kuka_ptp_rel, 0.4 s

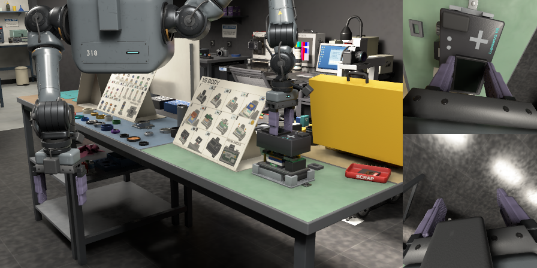R joints 25 -9 -30 83 15 -110 16, 511 -10 957, 0 0 -100, 0 -100 0, 94. L joints 8 138 -77 138 -16 3 -35, 100 528 1039, 0 0 -100, 72 -70 0, 53. Torso joints 683. Base. Camera 1501 492 1393, -96 -15 -26, -15 99 -2

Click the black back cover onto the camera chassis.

L: PTP_REL {A1 -0.15, A2 -1.03, A3 -0.07, A4 -0.30, A5 0.04, A6 -0.75, A7 0.00}
L: GRIP(43.7)
